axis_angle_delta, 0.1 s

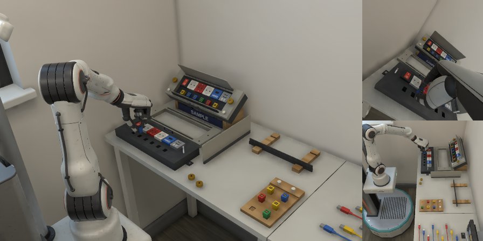R 486 307 88, 7 -1 -100, 100 -1 7, 5, tips 21 48 177, 22 83 178, 9 64 89, -14 61 80, -31 59 72. Base. Camera -303 -835 929, 57 64 -52, 71 -70 -8

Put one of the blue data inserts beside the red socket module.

position: 0.1 0.7 -0.4; rotation: 0.98 0.15 0.16 0.6; gripper: 0.0; thumb: 0.1 1.7 -0.5; index: 0.2 -1.7 -0.6; middle: 0.0 -0.1 0.0; ring: 0.0 0.0 0.0; little: 0.1 0.0 0.0
base: 0.0 0.0 0.0
